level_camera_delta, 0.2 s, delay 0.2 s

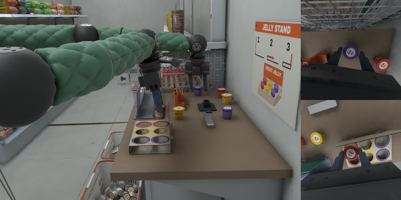R 16 281 845, 18 98 -1, -6 0 -100, 42. L 210 331 1250, 5 98 17, 95 1 -31, 53. Base. Camera 375, -2 29 96, 100 5 0

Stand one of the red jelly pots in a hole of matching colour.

R500510501500500500498 L500499500 B500500500
